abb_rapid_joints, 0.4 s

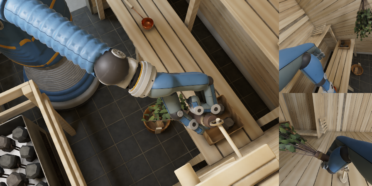R joints 147 5 -15 64 50 -26 -117, 960 -464 1205, 66 -50 -55, 63 78 4, 0, tips 29 61 196, 32 82 197, 11 72 101, -19 69 90. L joints 153 30 59 109 107 67 -110, 591 107 1087, 0 0 -100, -100 0 0, 154, tips 26 17 196, 37 -167 198, 7 -168 200, -22 -169 194. Torso joints 46. Camera 840 -692 1903, -11 36 -93, 96 29 0
T_ROB_R: MoveAbsJ [147.3,4.6,-15.2,64.2,50.2,-25.8,-117.3], vmax, fine, tool0;
T_ROB_R: g_MoveTo 0.0;
T_ROB_R: Set_thumb [29.2,60.7,195.8];
T_ROB_R: Set_index [31.5,82.4,197.3];
T_ROB_R: Set_middle [10.9,72.2,100.7];
T_ROB_R: Set_ring [-19.3,68.8,89.8];
T_ROB_L: MoveAbsJ [153.2,29.6,58.8,109.4,106.7,66.9,-109.8], vmax, fine, tool0;
T_ROB_L: g_MoveTo 153.6;
T_ROB_L: Set_thumb [26.4,17.3,196.4];
T_ROB_L: Set_index [37.1,-167.1,198.5];
T_ROB_L: Set_middle [7.1,-167.7,199.6];
T_ROB_L: Set_ring [-22.1,-168.5,193.7];
Set_torso [45.8];

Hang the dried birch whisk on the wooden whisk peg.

T_ROB_R: MoveAbsJ [145.8,5.2,-15.6,61.8,49.6,-26.9,-116.4], vmax, fine, tool0;
T_ROB_R: Set_thumb [31.5,79.1,189.7];
T_ROB_R: Set_index [34.0,68.0,191.9];
T_ROB_R: Set_middle [10.8,72.2,101.6];
T_ROB_R: Set_ring [-19.3,68.7,89.9];
